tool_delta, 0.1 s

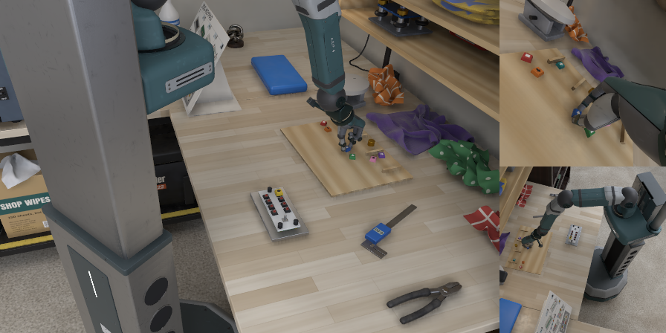R 307 737 1113, -2 100 4, 87 0 50, 2, tips 15 35 125, 16 62 125, 7 43 69. Base. Camera 761, 1 59 81, 100 -2 0

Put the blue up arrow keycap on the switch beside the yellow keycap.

R500500500500502503498t500505499i501496499m500500500 B500500500
